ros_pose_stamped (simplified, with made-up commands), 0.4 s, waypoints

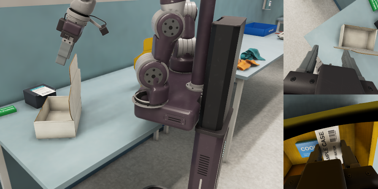R 216 -453 48, 1 0 -100, -34 -94 0, 48. L 306 335 368, 35 20 -92, 50 -86 0, 60. Base. Camera -258 925 601, 39 -82 -42, -90 -44 3
right_pose: {position: {x: 0.2165, y: -0.4530, z: 0.0481}, orientation: {x: -0.985, y: 0.174, z: -0.003, w: 0.001}}
right_gripper: {position: 0.0477}
left_pose: {position: {x: 0.3060, y: 0.3346, z: 0.3678}, orientation: {x: -0.945, y: -0.254, z: -0.198, w: 0.054}}
left_gripper: {position: 0.0602}
base: {forward: 0.0000, left: 0.0000, turn_left: 0.000}

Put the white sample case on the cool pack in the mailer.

right_pose: {position: {x: 0.2165, y: -0.4530, z: 0.0361}, orientation: {x: -0.985, y: 0.174, z: -0.005, w: -0.002}}
right_gripper: {position: 0.0431}
left_pose: {position: {x: 0.3054, y: 0.3357, z: 0.3675}, orientation: {x: -0.945, y: -0.254, z: -0.198, w: 0.054}}
